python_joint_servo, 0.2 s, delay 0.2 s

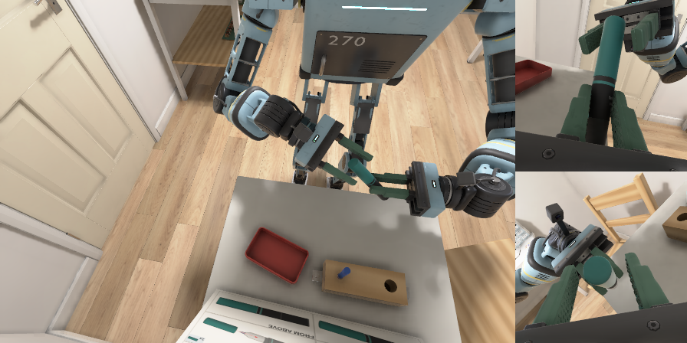R joints 47 24 -28 123 -115 53 -1, 474 -14 158, 38 90 -23, 82 -44 -37, 50. L joints 53 30 -35 99 -62 57 -74, 475 37 109, -1 -100 -4, -100 1 -1, 22. Torso joints 399. Base. Camera 788 -142 614, -51 -15 -85, -18 98 -6
right.servo_j([0.825, 0.418, -0.480, 2.153, -2.002, 0.921, -0.009])
right.gripper.move(0.050)
left.servo_j([0.930, 0.527, -0.607, 1.721, -1.080, 0.992, -1.291])
left.gripper.move(0.022)
torso.move(0.399)
base.move(0.000, 0.000, 0.000)

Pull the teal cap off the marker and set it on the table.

right.gripper.move(0.000)
left.gripper.move(0.000)
